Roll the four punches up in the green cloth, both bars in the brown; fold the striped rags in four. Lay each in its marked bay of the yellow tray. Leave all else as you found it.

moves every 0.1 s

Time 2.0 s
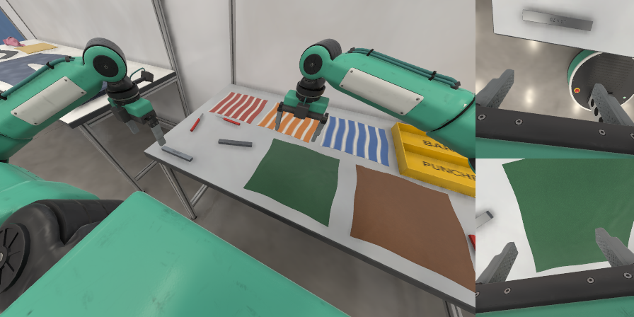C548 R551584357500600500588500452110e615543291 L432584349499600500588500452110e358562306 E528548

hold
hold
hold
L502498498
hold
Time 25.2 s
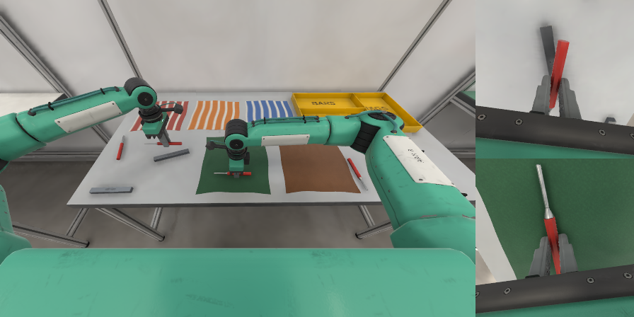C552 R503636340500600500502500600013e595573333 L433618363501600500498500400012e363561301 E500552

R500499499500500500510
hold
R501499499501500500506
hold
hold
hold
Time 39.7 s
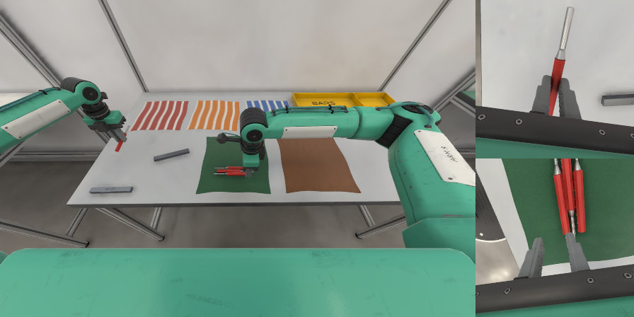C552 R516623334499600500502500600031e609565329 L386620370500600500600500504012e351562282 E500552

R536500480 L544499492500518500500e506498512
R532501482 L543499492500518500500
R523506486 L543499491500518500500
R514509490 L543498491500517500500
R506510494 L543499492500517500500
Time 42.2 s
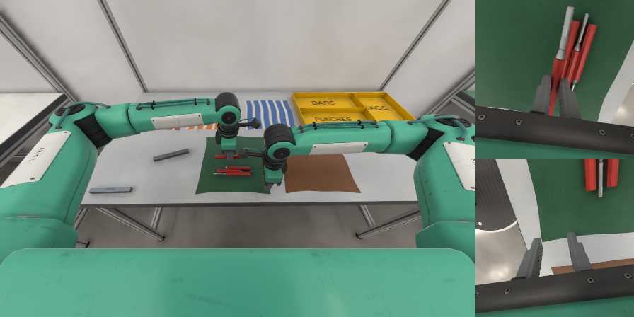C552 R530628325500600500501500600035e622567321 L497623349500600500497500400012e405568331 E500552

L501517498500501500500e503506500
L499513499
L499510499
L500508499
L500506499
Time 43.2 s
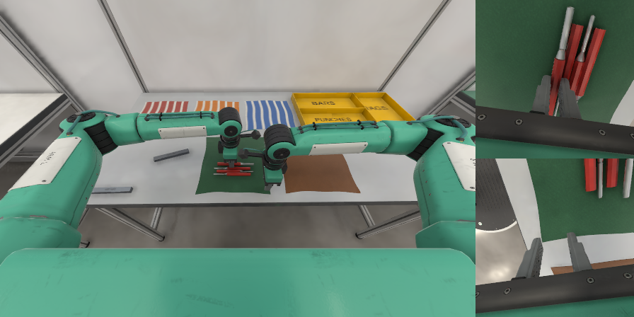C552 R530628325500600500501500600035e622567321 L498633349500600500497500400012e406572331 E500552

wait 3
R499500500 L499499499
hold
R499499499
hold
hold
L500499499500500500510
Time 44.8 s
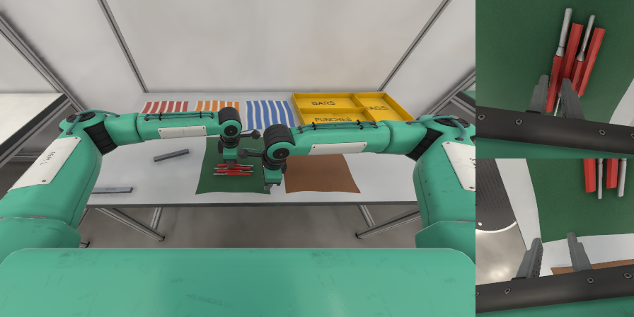C552 R530628325500600500501500600035e621567321 L498633349500600500497500400018e406572331 E500552

R497502499 L497483496
R497502499 L494483492500499500505
R496502498 L486487484
R496503498 L479491476500499500505
R495503499 L473496470
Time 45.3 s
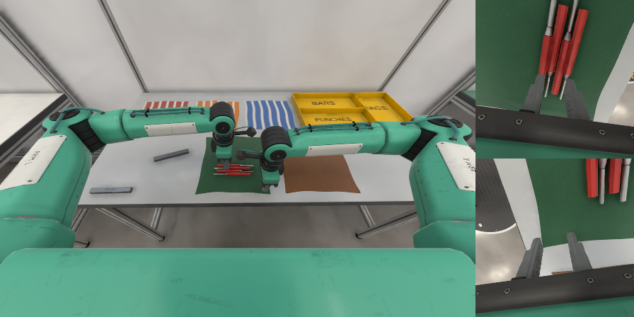C552 R528630325500600500501500600035e620569322 L492626342500600500498500400028e399569329 E500552

R495503499 L471499467500499500505
R495503499 L471500467e472498484
R495503499 L473500470
R496503498 L479502476
R497502498 L485507482
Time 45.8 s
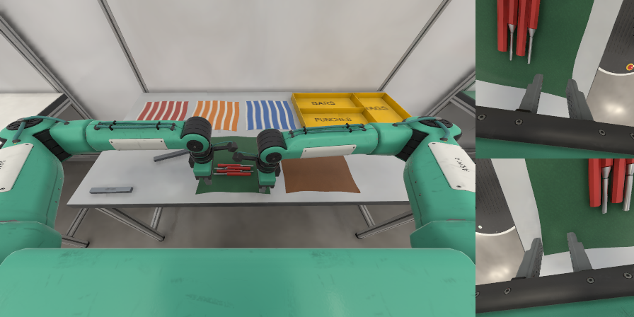C552 R526632325501600500501500600035e618570323 L477626326500600500499500400033e384569320 E500552

R497502499 L491511489
L495513494500499501503
R498501499 L498513497
L500510498500500500500
R499500499 L500505499
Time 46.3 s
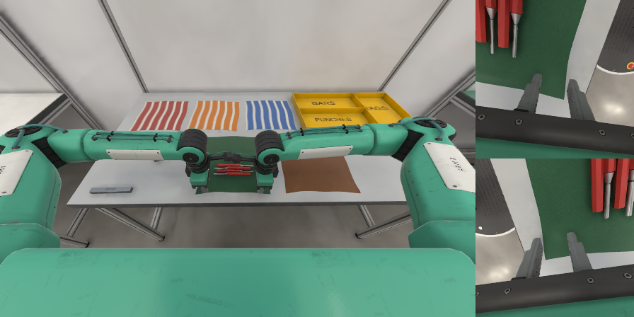C552 R525633325501600500501500600035e616571324 L475632323500600500500500400036e382572317 E500552

hold
hold
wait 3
R500502500500500501496 L500503499500500500495
R501505500500500501493 L500506499500500500492
R501506499 L500507499
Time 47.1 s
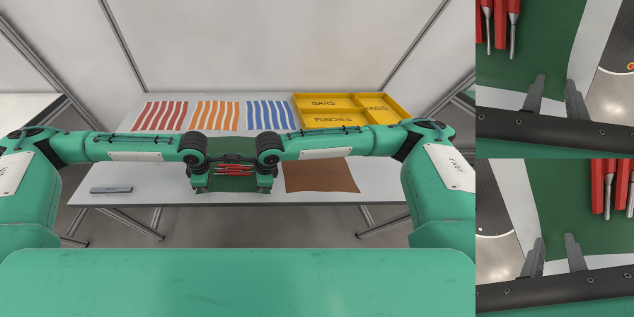C552 R525634325500600500501500600028e617572323 L474634323500600500499500400028e382573317 E500552

R500506499 L500506499
R500505499 L500505499
R500503499 L500504500
R500502499 L500503500
R500503499 L500503499
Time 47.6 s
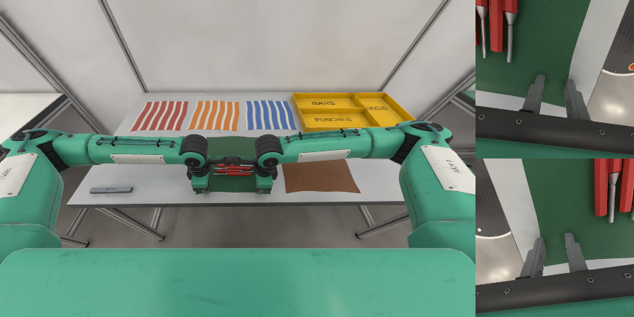C552 R524637325500600500501500600028e616573323 L474637323500600500499500400028e382575317 E500552

hold
hold
hold
R500502500500500500494 L500501500500500500493
R500501501500500500490
L500501501
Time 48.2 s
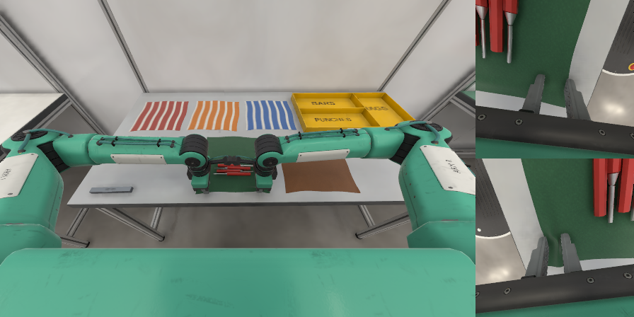C552 R524637326500600500501500600018e616573323 L474637324500600500499500400028e382575317 E500552

R501501501500500500496 L500501501500500500490
L500501501
R500501501500500500496 L500501501
R500501501 L500501501500500500490
R500501501501500500497 L500501501
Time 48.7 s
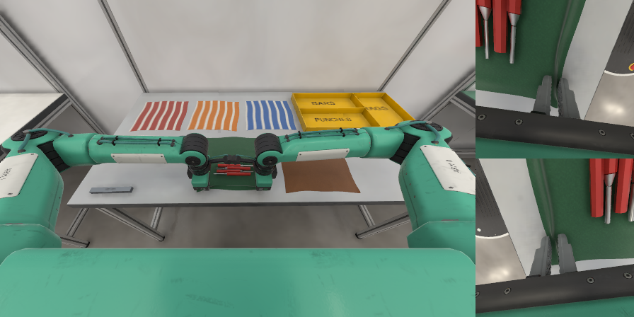C552 R524637326500600500501500600011e616573323 L474637325500600500499500400010e382575317 E500552

R501501501 L500501501501500500497
R501501501500500500497 L500501501
L500501501500500500500
R500501501 L500501501500500500495
R500501502 L500501501
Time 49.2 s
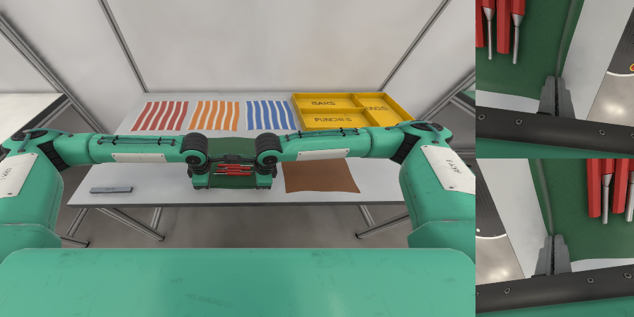C552 R524637327500600500501500600002e616573323 L474637325500600500499500400002e382575317 E500552

L500501501
hold
hold
hold
R501497500499500500500 L500497500498500500500
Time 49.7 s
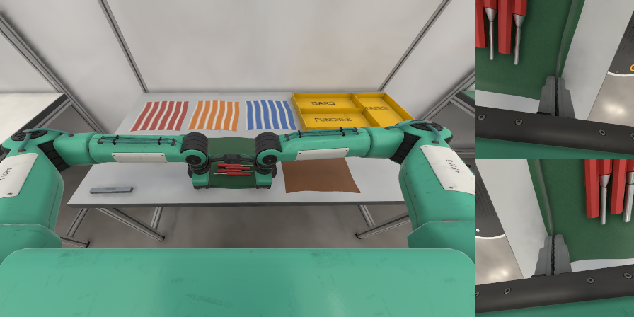C552 R524637328500600500501500600002e616573323 L474637326500600500499500400002e382575317 E500552

R501493500497500500500 L500493500497500500500
R500491500496500500500 L500490501496500500500
R500490500495500500500 L500489500495500500500
R500489501494500500500 L500489501494500500500
R501489503494500500500e498493502 L500489503494500500500
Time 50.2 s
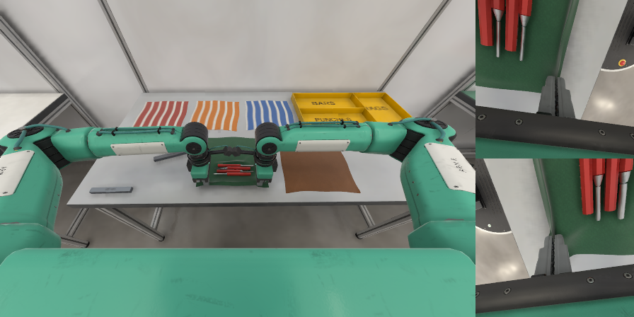C552 R525632328499600490501510600002e616571324 L474632327500600490499490400002e382573318 E500552

R500488505493500500500e497492503 L501488505493500500500
R500488507492500500500 L500488507492500500500
R500489509492500500500 L500489509492500500500e505493505
R501491510492500499500 L501490510492500500500
R500492512492500500500 L500491511492500500500
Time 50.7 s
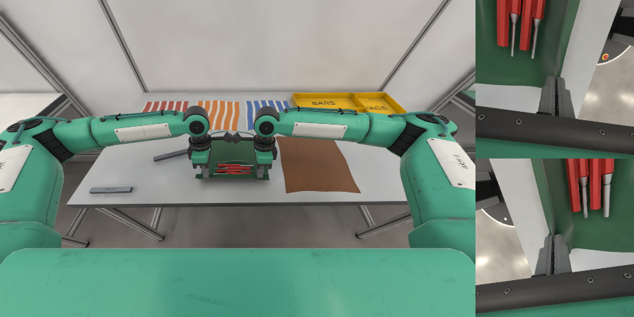C552 R525626333500597475501525597002e615568325 L475626332500597475499475403002e384569320 E500552

R500493513492500500500 L500493513492500500500
R500496514492500500500 L500496514492500500500
R501498515492500500500 L500498515492500500500
R500501514492500500500 L500501515492500500500
R500502514492500500500 L500503514492500500500
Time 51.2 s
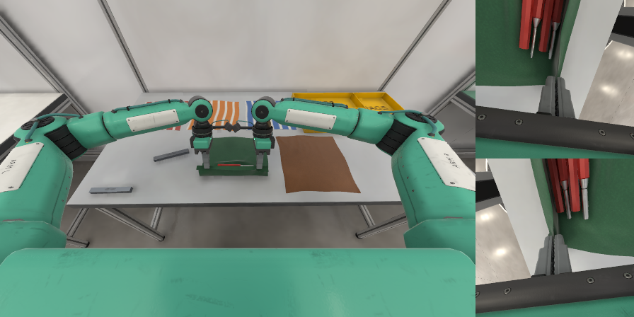C552 R525625342499592460501540592002e610569327 L475626340500592460500460408002e389570323 E500552

R500504513493500500500 L500504512493500500500
R500506512493499500500 L500505511493500500500
R501507510493500500500 L500507510493500500500
R501508509494500499500 L500508509494500500500
R500508507495500499500 L500508507495500500500
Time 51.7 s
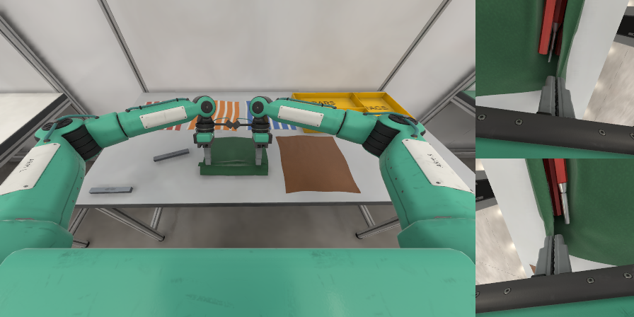C552 R525629348500585448501552585002e605573329 L475629346500585448500448415002e395574325 E500552

R500507505495500500500 L500508505495500500500
R500506503496500500500 L500507504496500500500
R500506502497500500500 L500505502497501501500
R501503501498500500500 L500502500
L500500500499500500500
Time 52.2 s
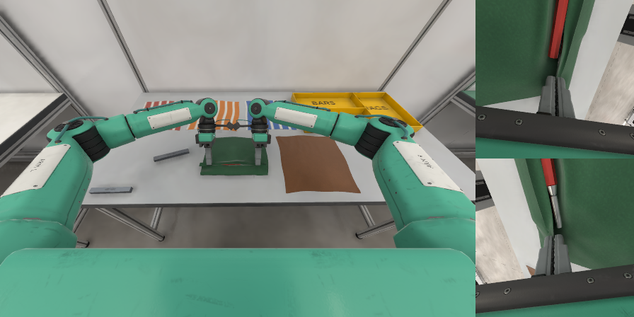C552 R525632350499582443501557582002e601576330 L475632348499582443499443418002e398576326 E500552

R500499499
hold
R500500500500500500507 L500500499500500500510
R500500501501500500500 L500500500501500500507
R500500502502500500508 L500501502502500500504
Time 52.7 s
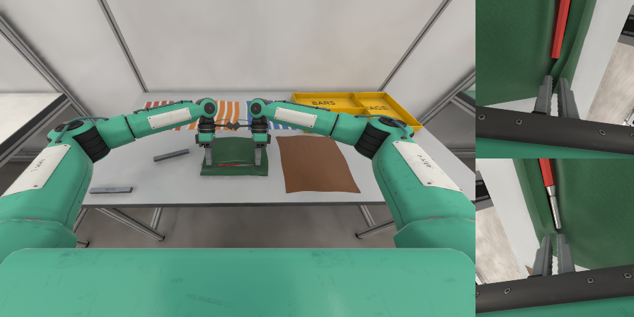C552 R525633350499582443501557582015e601576330 L475633349500582443499443418008e398576326 E500552

R500500503 L500501503502500500500
R500501503502500500505e497496502 L500501503502500500509
R500501503503500500500 L500500504503500500500
R500500504504500500500 L500500505504500500500
R500501507506500500500 L500500507506500500500e501494502
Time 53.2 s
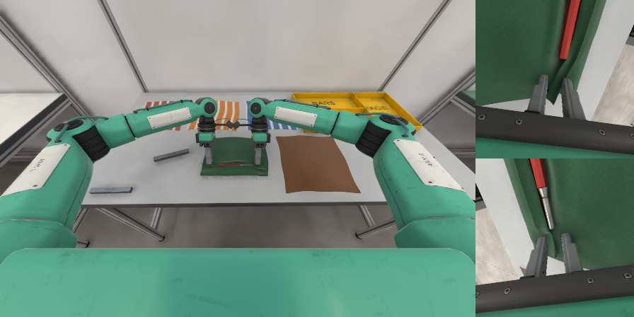C552 R525633353499585447501553585021e601574330 L475634351500585447499447415020e398576327 E500552

R500501511508500500500 L500500510509500500503
R501500512510500500500 L500500512510500500500
R500500512511500500503 L500500512510500500500
R500499512510500500500 L500499512510500500500
R500498512509500500500 L500498513509500500500
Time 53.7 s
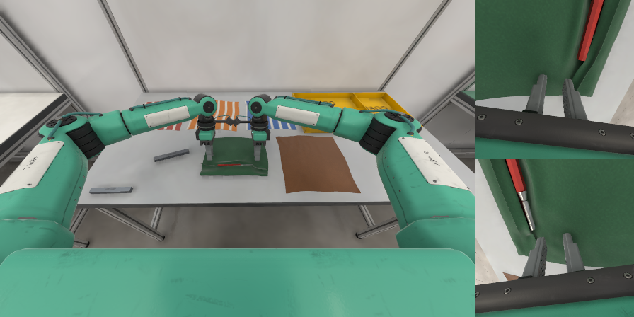C552 R525634360500593464501536593024e602572330 L475634359500593464499464407023e397573327 E500552

R501495516508500500500 L500495516509500500500
R501492521509500500500 L500492521509500500500
R500491527511500500500 L500490526510500500500
R500491530512500500500 L501491530512500500500
R500495531511500500500e493491504 L500495531512500500500e508492505
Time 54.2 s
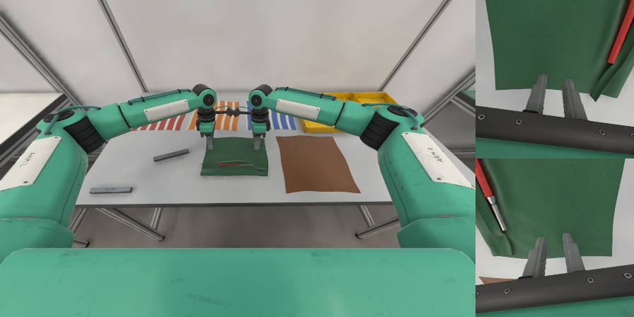C552 R525630373500598481501519598024e601568331 L475631371500598481499481402023e398569328 E500552

R500499530511500500500 L499499530511500500500
R500502527511500500500 L500502526510499500500
R500504523509500500500 L500504523509499500500
R500503517507500500500 L500503517507500500500
R500502511505500500500 L500502511505500500500
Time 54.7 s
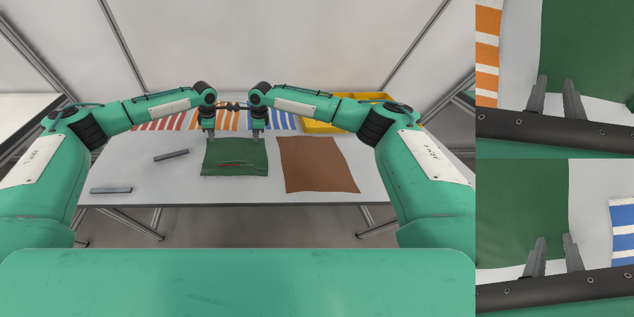C552 R525632387500600498501502600024e598566332 L475632385500600497499497400023e401568329 E500552

R500501505 L500500505503500500500
hold
R500499499 L500499499
hold
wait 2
R501502499 L501503499
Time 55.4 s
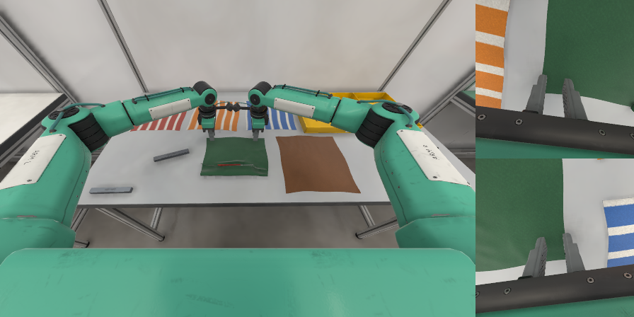C552 R525632389500600500501500600024e598567332 L475633387500600500499500400023e401568329 E500552

R501506499 L501506499
R501508499 L501507500
R501507499 L501507500
R501505499 L501505499
R501503499 L501503499
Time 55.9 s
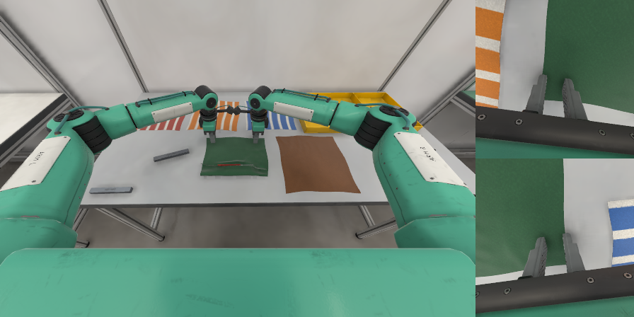C552 R525636388500600500501500600024e598569332 L475636387500600500499500400023e402570329 E500552

R500503499 L500503499
R500503499 L500503499
R500502499
hold
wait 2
R500501498500500500495 L500501499500500500496
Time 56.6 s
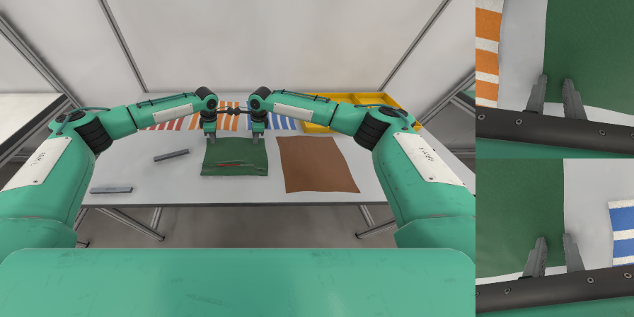C552 R526637389500600500501500600024e598569332 L475638387500600500499500400023e402571329 E500552

R500501497500500500490 L500501498500500500490
R500501497 L500501497
R500501497500500500497 L500501496500500500497
R500501496
R501501496500500500497 L500501497500500500497
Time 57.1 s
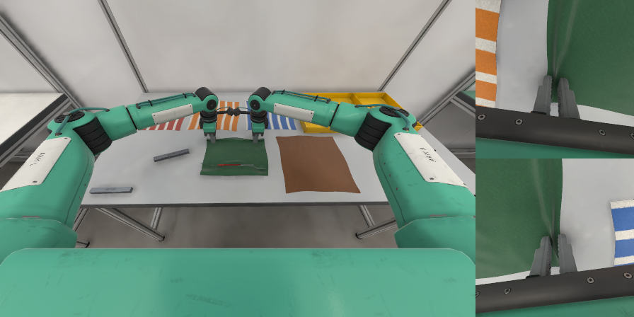C552 R525637388500600501500499600011e599569332 L476638386500600500499500400010e402571329 E500552

R501501497 L500501497
R501501497499500500497 L499501497500500500497
R501501496 L499501496
hold
R500501497 L500501497
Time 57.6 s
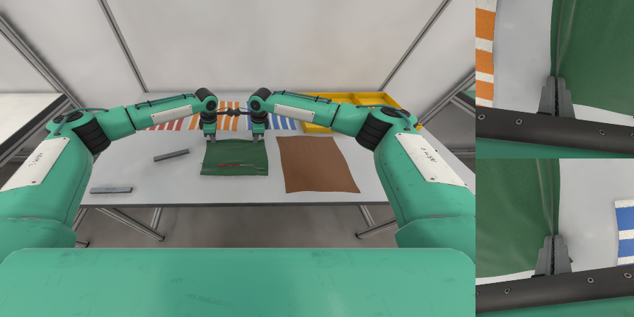C552 R525637387500600500500500600002e599569332 L476638385500600501499501400002e401571329 E500552

R500501496 L500501497
hold
hold
hold
hold
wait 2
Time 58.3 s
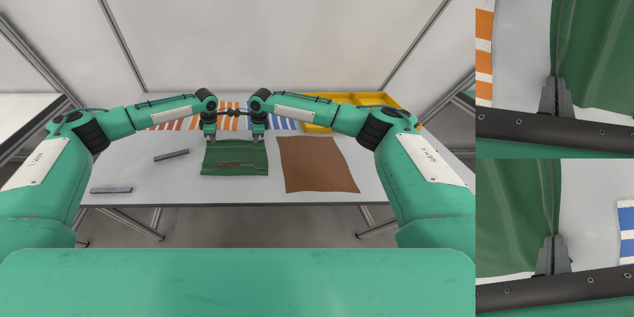C552 R525637386500600500500500600002e599569332 L476638385500600501499501400002e401571329 E500552

R501496498501500500500 L499495497
R501490498e501493501 L499489496e499492501
R501486497501501500500 L500485497501500500500
R500485496502501500500 L500484496502500500500
R500484495502500500500 L500484494502500500500
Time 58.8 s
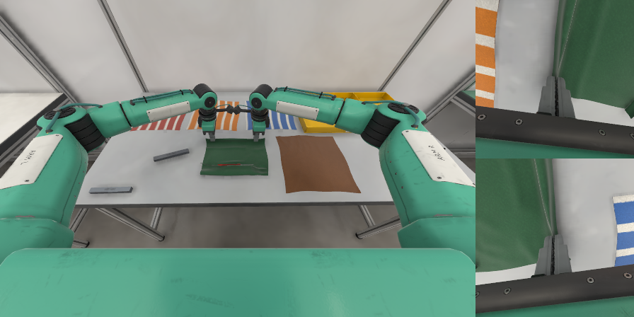C552 R526632385500600502501498600002e601566331 L475632383500600502499502400002e399567328 E500552

R500483493502500500500 L500483493502500500500
R500483490502500500500 L500483491502500500500
R501482488502500500500 L500483489503500500500
R501482486502500500500 L500482486503500501500
R500482484503500500500 L500482483502500501500
